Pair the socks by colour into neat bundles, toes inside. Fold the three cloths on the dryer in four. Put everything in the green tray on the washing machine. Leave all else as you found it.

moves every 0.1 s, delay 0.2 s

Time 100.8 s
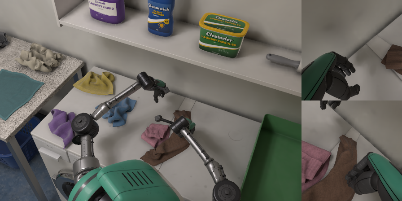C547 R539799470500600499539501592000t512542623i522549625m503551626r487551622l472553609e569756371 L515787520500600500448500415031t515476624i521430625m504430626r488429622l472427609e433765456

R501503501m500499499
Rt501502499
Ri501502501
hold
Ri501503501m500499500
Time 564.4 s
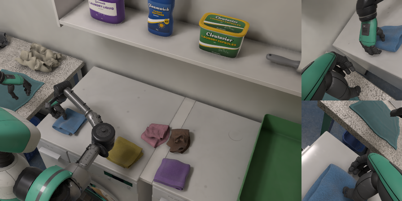C547 R389801500521597489412524541039t515520624i521574625m504574625r487575621l473577609e455756434 L347772510500600500417500444038t515480625i521427625m504427625r487427622l473425610e260750453

R501508499
R501506500
R501503500
hold
L501500500
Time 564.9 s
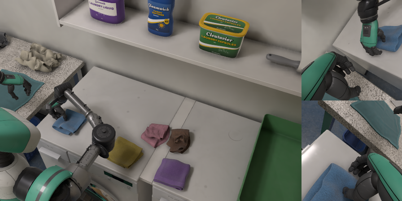C547 R389803500521597489412524541040t515519624i521574625m504574625r487575621l473577609e456757434 L347772510500600500417500444038t515480625i521427625m504427625r487427622l473425610e260750453

hold
R501502500
hold
Ri500501501
hold
Rt501501500
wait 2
R501503500t500505500i500494500m500496500r500495500l500495500
R502503500
R503502499i500493499m500496500r500495500l500495500
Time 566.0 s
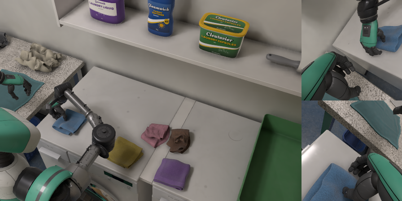C547 R389803500521597489412524541039t515519624i521574626m504574625r487574621l473577609e456757434 L348772510500600500417500444038t515480625i521427625m504427625r487427622l473425610e260750453

R503501499t500504500i500493499m500496500r500495500l500495500
R503501499t500504500m500496500r500495500l500495500
R503502499t500504500i500496500m500496500r500495500l500495500
R503502499t500504500i500497500m500496500r500495500l500495500
R503502499t499504500i500496500m500496500r500495500l500495500
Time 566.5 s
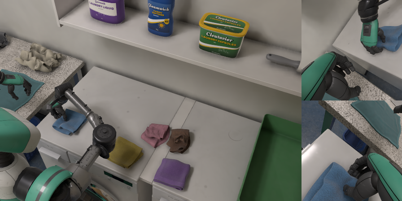C547 R390803499521597489412524541025t516525624i521563625m504567625r487565621l473568609e456757434 L348772510500600500417500444038t515480625i521427625m504427625r487427622l473425610e260750453

R503502499t499504500i500496500m500495500r500495500l500495500
R503502499t499505500i500496500m500495500r500495500l500495500
R502502499t500505500i500495500m500495500r500495500l500495500
Rt500506500i500495500m500495500r500495500l500495500
Rt500502500i500494500m500495500r500495500l500495500
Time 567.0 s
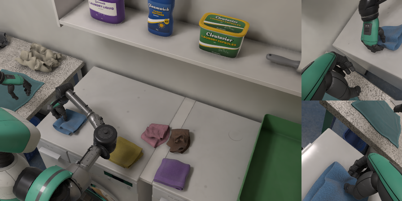C547 R391803499521597489412524541016t515529625i521559626m504560625r487558622l473560609e458757433 L348772510500600500417500444038t515480625i521427625m504427625r487427622l473425610e260750453

Ri500493499m500495500r500495500l500495500
Ri500491499m500494500r500495500l500495500
Ri500492498m500494499r500494500l500495500
Ri500492498m500494499l500496500
Ri499497499m500493499
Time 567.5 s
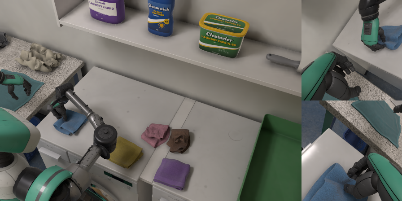C547 R391803499521597489412524541012t515526625i522554626m504554626r487550622l472552609e458757433 L347772510500600500417500444038t515480625i521427625m504427625r487427622l473425610e260750453

Rt500508499m500496499
Rt502523494i498490496m500495497
Rt504538486i498483492m501492494
Rt506547478i498478489m501489493
R501502500
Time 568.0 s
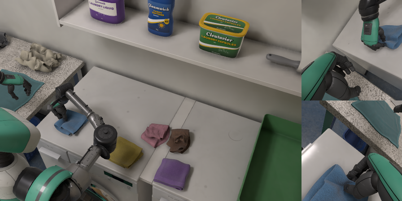C547 R391803499522597489412524541007t514527625i521549625m504550625r487547622l472549609e458757433 L348772510500600500417500444038t515480625i521427625m504427625r487427622l473425610e260750453

hold
Rt506544479i497477488m503488494
hold
hold
Ri497476488m503487494
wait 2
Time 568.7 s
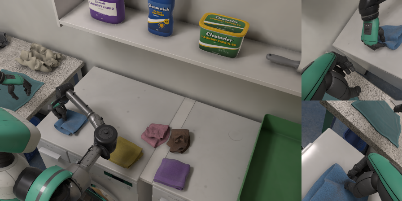C547 R392803499522597489412524541004t515531625i522550626m502550626r487547622l472549609e458757433 L348772510500600500417500444038t515480625i521427625m504427625r487427622l473425610e260750453

Rt505544478
R501500500
R501497499
R502491499
R503485498
R504478498
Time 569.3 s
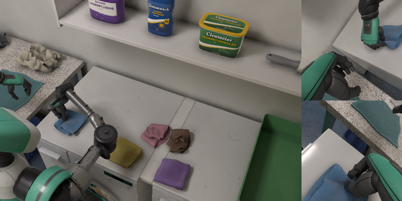C547 R392802499521597489412524541004t515531625i521550625m504550626r487547622l472549609e458757433 L348772510500600500417500444038t515480625i521427625m504427625r487427622l473425610e260750453

R505475497500501500500m501487493
R507473496
R509474495501502500500
R510473494501502501500
R512474494501503502500e511488493
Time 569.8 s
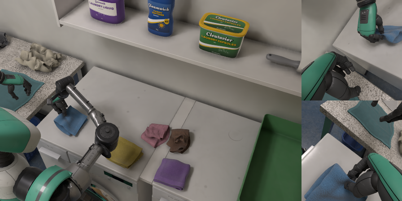C547 R394791497521597489413524542004t515531625i521549625m506550626r487547622l472549609e460753432 L348772510500600500417500444038t515480625i521427625m504427625r487427622l473425610e260750453

R512474494500503502500e511487492
R512474494500503502500
R511474494501503502500
R511474494501504502500
R511474494501506502500
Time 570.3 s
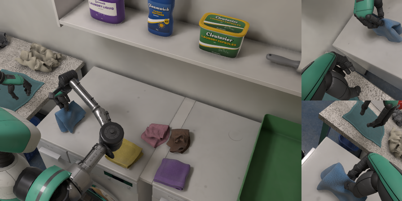C547 R400778495518598490414520547004t515531625i521550625m506550626r487547622l472549609e465747429 L348772510500600500417500444038t515480625i521427625m504427625r487427622l473425610e260750453

R511474494501506502500
R511474494502507503500
R511474495502508503500
R510475495502508503500
R509478495501507502500e507489491
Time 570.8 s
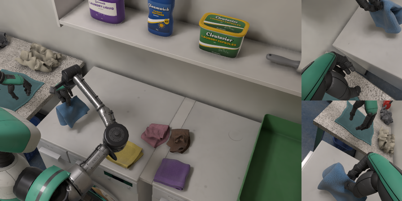C547 R405765492512599491419515556004t515531625i521550625m506551627r487547622l472549609e470743425 L348772510500600500417500444038t515480625i521427625m504427625r487427622l473425610e260750453

R508482496501506502500
R505486497501505502500
R503492498501503501500
R502496499
hold
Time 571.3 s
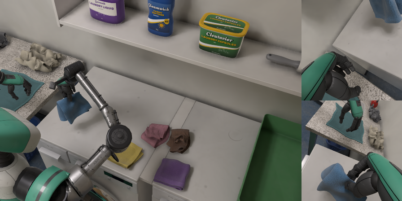C547 R409756490508599493425511565004t514531625i521550625m506551627r487547622l472549609e473739421 L348772510500600500417500444038t515480625i521427625m504427625r487427622l473425610e260750453

hold
hold
hold
hold
hold
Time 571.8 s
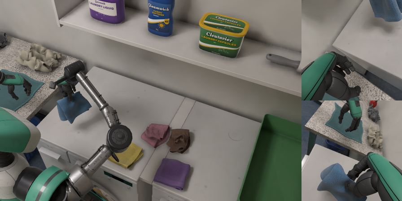C547 R409755490508599493425511565004t514531625i521550625m506551627r487547622l472549609e473739420 L348772510500600500417500444038t515480625i521427625m504427625r487427622l473425610e260750453

hold
hold
hold
B500496501
B499488503
